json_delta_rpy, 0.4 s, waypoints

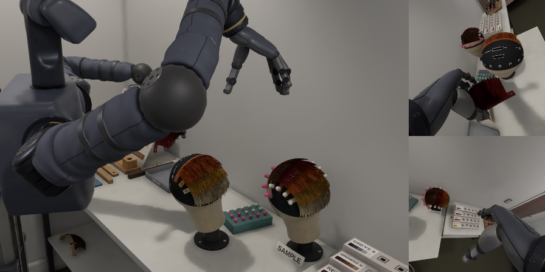R 487 -148 618, 0 0 -100, 100 0 0, 96, tips 15 -12 123, 21 106 124, 4 106 125, -13 107 122, -28 104 102. L 381 375 326, 6 7 -100, -84 55 -1, 53, tips 15 -1 125, 15 -93 126, 6 -45 63, -10 -43 56, -22 -42 51. Base. Camera 189 -1001 849, 20 91 -36, 98 -21 3

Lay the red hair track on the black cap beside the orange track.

{"right": {"position": {"x": 0.3, "y": -0.4, "z": -0.1}}, "left": {"position": {"x": 21.6, "y": -139.6, "z": 33.5}, "rotation": {"roll": 2.3, "pitch": -8.7, "yaw": -22.3}, "grip": 0.40, "thumb": {"thumb_x": -0.2, "thumb_y": -10.5, "thumb_z": 0.7}, "index": {"index_x": 0.6, "index_y": 10.8, "index_z": 0.8}, "middle": {"middle_x": 0.0, "middle_y": 0.4, "middle_z": 0.0}, "ring": {"ring_x": -0.3, "ring_y": 0.6, "ring_z": -0.1}, "little": {"little_x": 0.4, "little_y": 0.0, "little_z": 0.2}}}
